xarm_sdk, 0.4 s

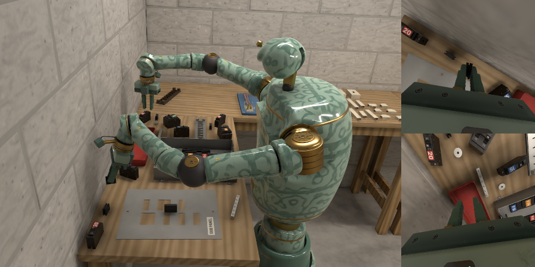R 606 -415 1013, 1 1 -100, -97 24 0, 24. L 668 89 962, 36 11 -93, 30 -95 0, 11. Base. Camera 387 1053 1661, -2 -88 -47, -100 0 4
right.set_servo_cartesian([606.5, -415.5, 1013.2, -179.7, 0.5, -103.8])
right.set_gripper_position(183)
left.set_servo_cartesian([667.6, 89.1, 962.4, 179.7, -22.0, 17.6])
left.set_gripper_position(83)
base.move(0.0, 0.0, 0.0)

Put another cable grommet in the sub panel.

right.set_servo_cartesian([606.4, -415.3, 1013.4, -179.7, 0.5, -103.8])
left.set_servo_cartesian([637.3, 46.5, 991.0, 179.6, -20.1, -9.2])
left.set_gripper_position(0)
base.move(0.1, -0.1, 0.0)
